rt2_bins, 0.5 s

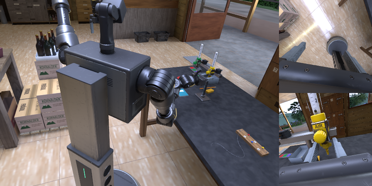R 692 -379 236, 81 -58 0, -58 -81 0, 41. L 475 419 434, 0 0 -100, 0 -100 0, 110. Base. Camera -572 -505 820, 74 39 -54, 50 -86 6

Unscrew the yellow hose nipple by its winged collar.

0 128 128 129 128 128 201 160 128 128 128 128 128 128 0 128 128 128
